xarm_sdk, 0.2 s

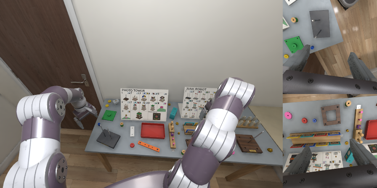R 338 -579 1096, 0 1 -100, 25 97 0, 94. L 537 160 1095, -1 0 -100, -60 80 0, 94. Base. Head -17 43. Camera 25 -28 1737, 69 -21 -69, -29 -96 0
right.set_servo_cartesian([338.1, -579.4, 1095.6, 179.7, -0.3, 165.6])
right.set_gripper_position(850)
left.set_servo_cartesian([536.7, 160.4, 1095.2, 179.7, -0.4, -143.4])
left.set_gripper_position(850)
base.move(0.0, 0.0, 0.0)
head.move(-17.1, 43.2)

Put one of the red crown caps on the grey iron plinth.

right.set_servo_cartesian([336.8, -579.0, 1096.4, 179.8, -0.1, 165.6])
left.set_servo_cartesian([535.5, 160.9, 1095.9, 179.9, -0.4, -143.4])
base.move(41.5, -21.7, -0.4)
